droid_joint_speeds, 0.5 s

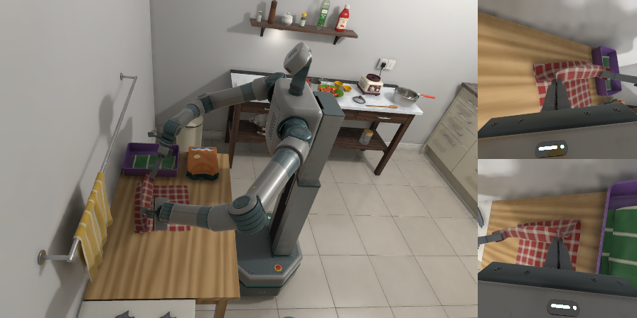R joints 60 18 -72 91 53 -64 -109, 683 75 106, 33 45 -83, 4 -89 -46, 2. L joints 88 61 -120 95 122 -22 17, 661 319 105, 38 -55 -74, 5 -79 61, 2. Torso joints 785. Base. Camera 486 1224 1238, -14 -75 -65, -99 7 13

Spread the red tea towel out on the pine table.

[-0.09, 0.05, -0.07, 0.15, -0.03, -0.07, 0.08, 1.00, -0.26, 0.10, 0.13, 0.10, 0.09, 0.01, -0.21, 1.00, 0.001, 0.000, 0.000, 0.000]
